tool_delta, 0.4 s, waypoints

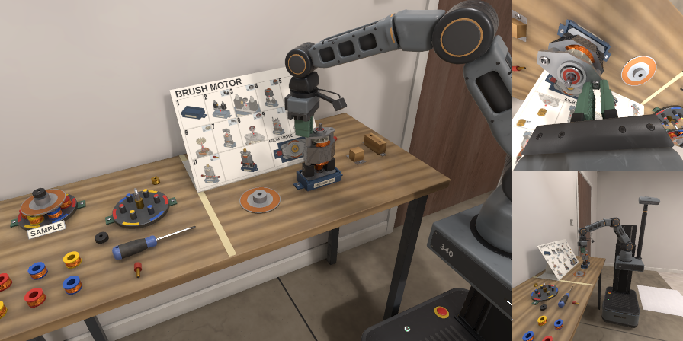R 101 461 873, 2 100 -1, -46 0 -89, 12. Base. Camera 634, -3 56 83, 100 6 0

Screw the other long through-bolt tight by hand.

R504510499500500401512 B500500500
